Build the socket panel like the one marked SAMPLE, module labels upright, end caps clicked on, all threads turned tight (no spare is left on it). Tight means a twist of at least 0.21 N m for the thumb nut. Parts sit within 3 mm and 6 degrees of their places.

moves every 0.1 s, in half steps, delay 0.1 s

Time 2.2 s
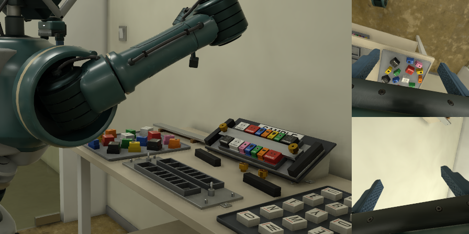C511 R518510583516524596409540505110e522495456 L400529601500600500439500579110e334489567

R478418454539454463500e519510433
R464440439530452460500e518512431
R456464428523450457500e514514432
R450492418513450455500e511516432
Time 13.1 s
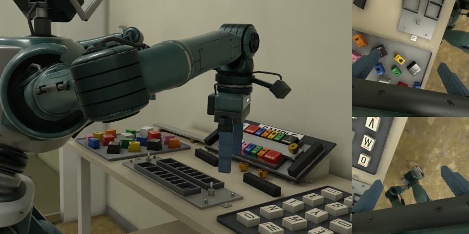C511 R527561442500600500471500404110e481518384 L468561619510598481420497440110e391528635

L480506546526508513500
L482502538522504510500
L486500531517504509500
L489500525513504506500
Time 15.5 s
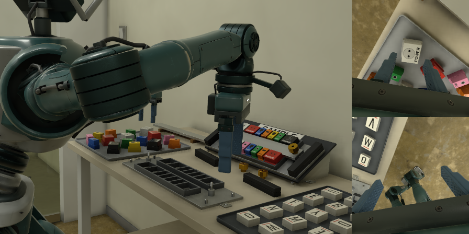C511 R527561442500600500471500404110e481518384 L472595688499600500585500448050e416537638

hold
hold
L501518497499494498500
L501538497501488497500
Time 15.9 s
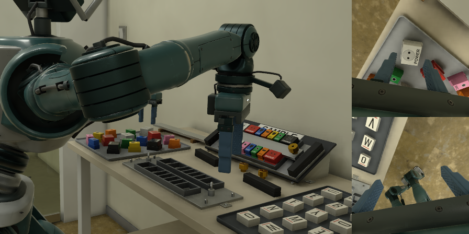C511 R527561442500600500471500404110e481518384 L472596688500600500586500449050e416538638

L501546497
L499538498500496500500
L500524500
hold
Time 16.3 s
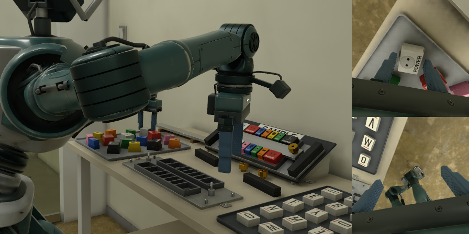C511 R527561442500600500471500404110e481518384 L472604687500600500588500453050e416540638

hold
L500498500500500500475
hold
hold
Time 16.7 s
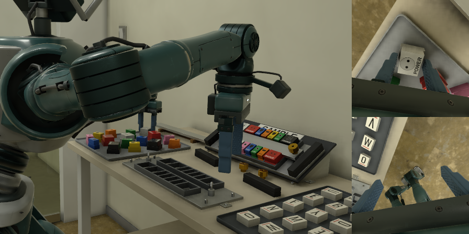C511 R527561442500600500471500404110e481518384 L472604687500600500588500453039e416540638

hold
hold
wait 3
L500474500
L501448497500502500500
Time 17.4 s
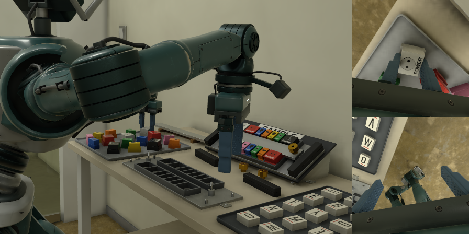C511 R527561442500600500471500404110e481518384 L472603687500600500588500453036e416539638

L504422486500508500500
L508418470500518500500
L518442435500538500500
L522474402500556500500
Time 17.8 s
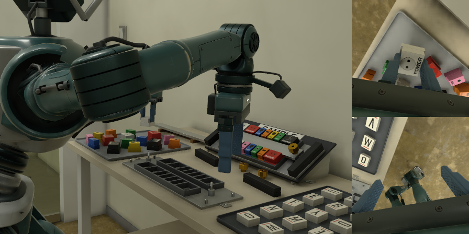C511 R527561442500600500471500404110e481518384 L473588683501600500583500445036e411535638

L526494381498566501500
L527500378497568499500
L529502377496570500500
L527502378497570502500
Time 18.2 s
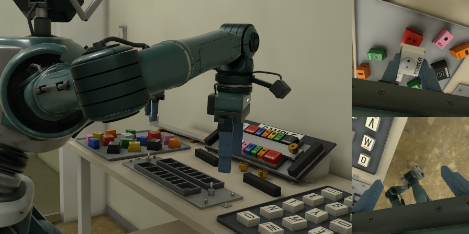C511 R527561442500600500471500404110e481518384 L479587659501600501549500413036e406534638

L529500377498570501500
L529502377497568499500
L530500379497568499500
L530500379498570501500e545506502
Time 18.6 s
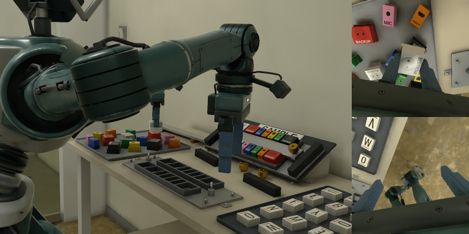C511 R527561442500600500471500404110e481518384 L485587634500600500502500400036e411536638

L530500379498570501500e553508500
L528500380497568499500
L527502378497568499500
L528500380498568501500
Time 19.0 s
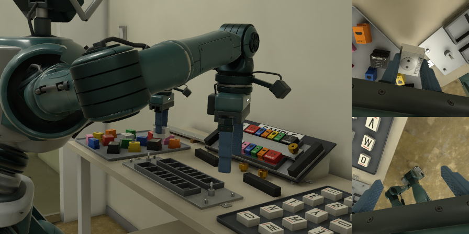C511 R527561442500600500471500404110e481518384 L490587609500600500454500411036e423538637

L528502387498564501500
L524506401500556500500
L514520432500538500500
L507530464499520498500
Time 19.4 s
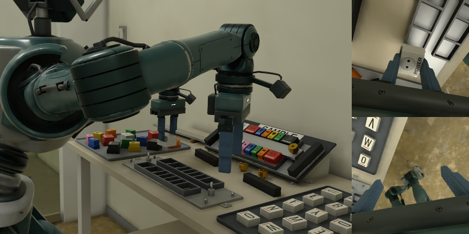C511 R527561442500600500471500404110e481518384 L496588587500600500420500440036e439543633

L502526487497506499500
hold
hold
L501500502500500500500
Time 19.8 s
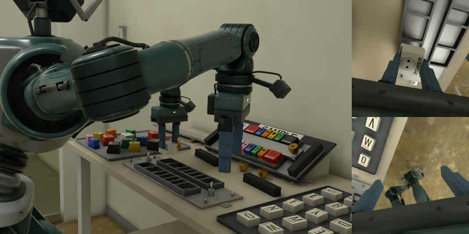C511 R527561442500600500471500404110e481518384 L496592584500600499417500444036e440544633

hold
hold
L499518503
L499536503503500501500
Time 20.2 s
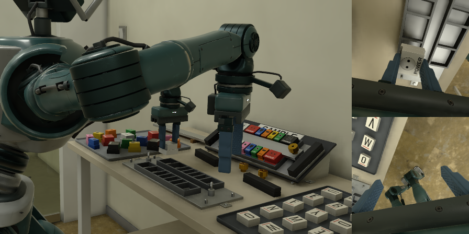C511 R527561442500600500471500404110e481518384 L496593584500600499417500444036e439544633

L499542503
L500536500
L500532500
L500528500
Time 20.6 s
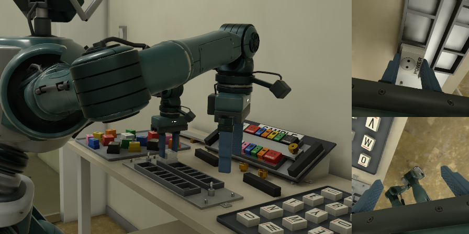C511 R527561442500600500471500404110e481518384 L496601585500600501418500443036e439547632

L499518498
hold
hold
L500504500498500501511
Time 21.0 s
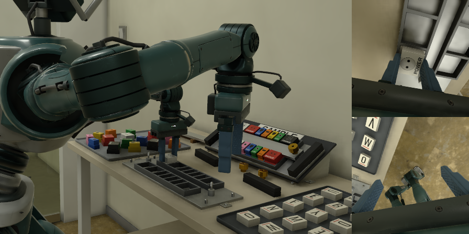C511 R527561442500600500471500404110e481518384 L496603585500600501418501443036e439548632

hold
hold
L500500500
L500496500
L500472500
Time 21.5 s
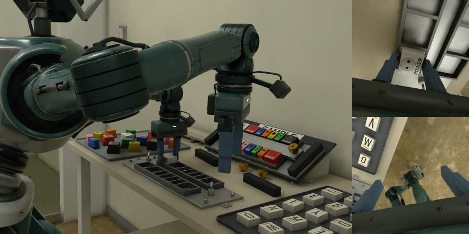C511 R527561442500600500471500404110e481518384 L496603585500600500418500443047e439548632

L498446504500502500500
L476432518500508500500
L451436539500518500500
L424458560500526500500
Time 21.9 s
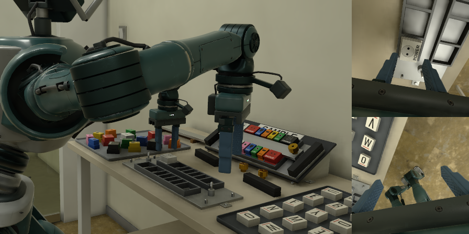C511 R527561442500600500471500404110e481518384 L492591588500600500414501449047e433543635

L405484575499534503500
L396498580499536503500
L396500580498536501500
L398500579498536501500
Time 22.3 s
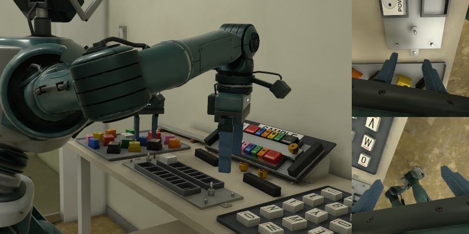C511 R527561442500600500471500404110e481518384 L471589604500600500404500471047e404534638

L398500579498536501500
L402506574499534503500e374454457
L412514569501532502500
L442528544500522500500
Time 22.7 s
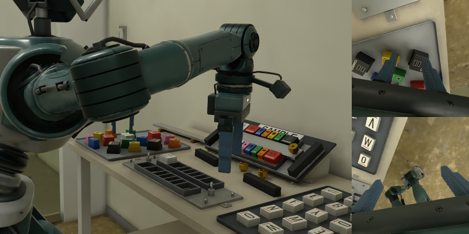C511 R527561442500600500471500404110e481518384 L452590619500600500400500495047e378524629

L470538524500512500500
L491528508
hold
hold
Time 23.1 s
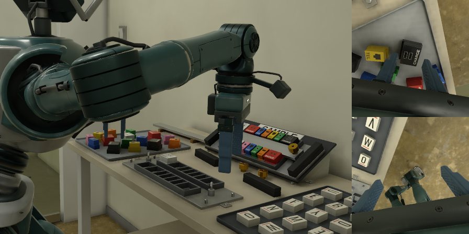C511 R527561442500600500471500404110e481518384 L448596622500600500400500500047e375522627

hold
L501518502
L501536502
L500542500
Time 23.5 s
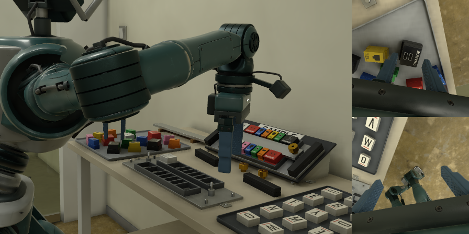C511 R527561442500600500471500404110e481518384 L448599622500600500400500500047e376522628

L500536500
L500522500
hold
hold
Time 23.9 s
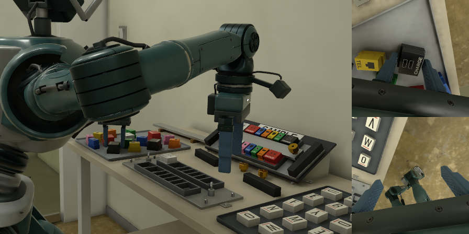C511 R527561442500600500471500404110e481518384 L448604623500600500400500500047e378522629

L500498500500500500479
hold
L500500500
hold
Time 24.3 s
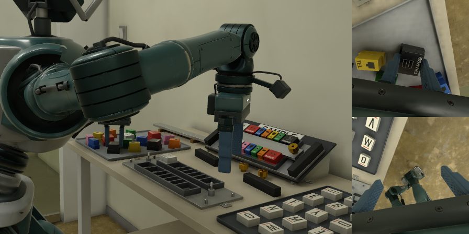C511 R527561442500600500471500404110e481518384 L448604623500600500400500500036e378522629

hold
hold
L500472500
L502442499
L511418487500494500500e487506494
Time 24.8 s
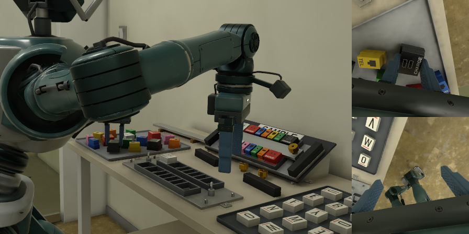C511 R527561442500600500471500404110e481518384 L448598622500600500400500500036e376522628

L523414471500488500500
L546440439500478500500
L566474409501468502500
L576496392501462502500
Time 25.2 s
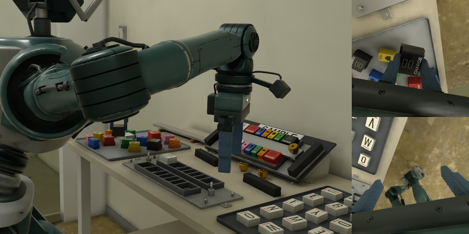C511 R527561442500600500471500404110e481518384 L456586611500600500401500485036e385526633

L574500388500460500500
L572502388499460498500
L569502387501460497500e660548505
L565506392501462497500
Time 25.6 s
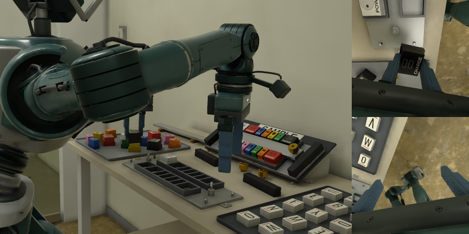C511 R527561442500600499471499404110e481518384 L471586588499600500409499459036e416537638

L557512403500466500500
L537528433498478501500
L517538465499488498500
L505528488
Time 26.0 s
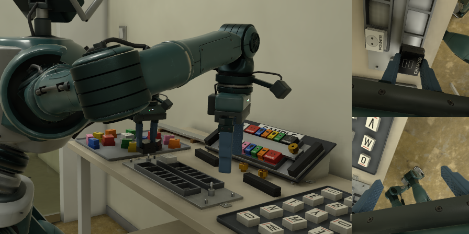C511 R527561442500600500471500404110e481518384 L479591573499600500417499444036e436544634

L501512497
hold
hold
L500516500501500502500
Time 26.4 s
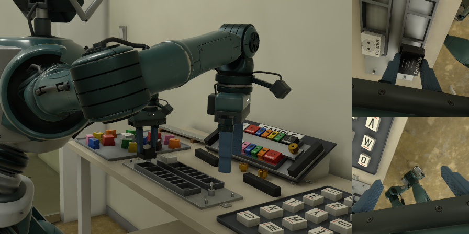C511 R527561442500600500471500404110e481518384 L480593573500600500418500443036e436545634

L500532500501502502500
L500536500
L500532500
L500528500
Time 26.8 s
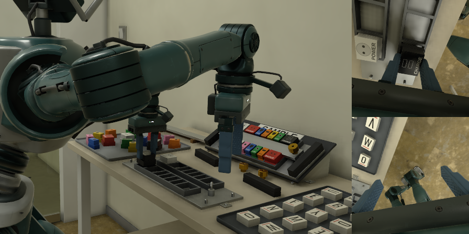C511 R527561442500600500471500404110e481518384 L480599573499600500417500444036e436548633

L500526500
L500516500
L500506500
hold
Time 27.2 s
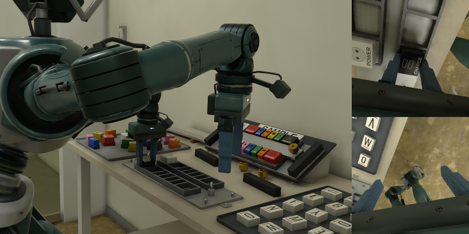C511 R527561442500600500471500404110e481518384 L480603573499600500417500444036e436549633

hold
L500500500500500500511
hold
hold
hold
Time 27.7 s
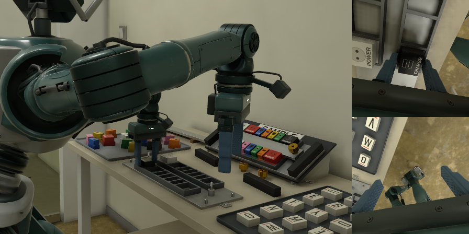C511 R527561442500600500471500404110e481518384 L480603573499600500417499444047e436549633

L500486500
L500462500
L502442515
L503432542500502500500
L501446573501504502500
